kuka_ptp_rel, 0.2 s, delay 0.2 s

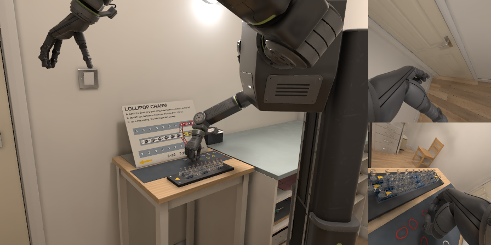R joints -32 55 5 86 102 -57 -91, 267 -422 19, -6 3 -100, 48 88 0, 3, tips 14 28 90, 15 50 91, 5 36 62, -9 34 55, -18 33 50. L joints 123 28 -112 98 83 -67 72, 568 70 461, 0 0 -100, -100 0 0, 81, tips 13 10 103, 18 -89 104, 3 -89 105, -11 -90 102, -24 -88 86. Torso joints 859. Base. Camera 238 682 466, 7 -97 -23, -100 -8 1

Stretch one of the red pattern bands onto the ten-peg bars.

R: PTP_REL {A1 1.16, A2 -0.58, A3 -0.80, A4 -1.30, A5 -0.19, A6 -0.37, A7 -0.86}
R: GRIP(1.6)
R: SET_thumb({thumb_x 0.0, thumb_y -1.2, thumb_z 0.0})
R: SET_index({index_x -0.1, index_y -1.0, index_z 0.3})
R: SET_middle({middle_x -0.8, middle_y -0.1, middle_z 0.9})
R: SET_ring({ring_x -0.8, ring_y 0.0, ring_z 0.9})
